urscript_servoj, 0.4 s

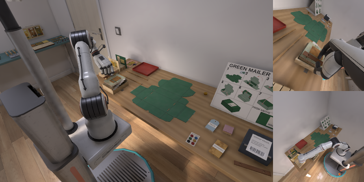R joints -56 40 76 -59 118 113, 444 397 105, 2 -1 -100, -5 -100 1, 4, tips 24 48 155, 25 83 157, 9 64 89, -14 61 79, -31 59 72. Torso joints 477. Base. Camera -173 -557 749, 55 58 -60, 67 -74 -10
servoj([-0.9699, 0.7006, 1.3283, -1.0339, 2.0606, 1.9641])
rq_move(247)
set_thumb([0.024, 0.048, 0.155])
set_index([0.025, 0.083, 0.157])
set_middle([0.009, 0.064, 0.089])
set_ring([-0.014, 0.061, 0.079])
set_little([-0.031, 0.059, 0.072])
set_torso([0.477])
set_base([0.000, 0.000, 0.0000])

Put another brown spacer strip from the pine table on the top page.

servoj([-0.9672, 0.6984, 1.3497, -1.0174, 2.0307, 1.9846])
rq_move(255)
set_thumb([0.026, 0.061, 0.148])
set_index([0.028, 0.071, 0.151])
set_middle([0.009, 0.063, 0.089])
set_ring([-0.014, 0.062, 0.079])
set_little([-0.030, 0.059, 0.073])
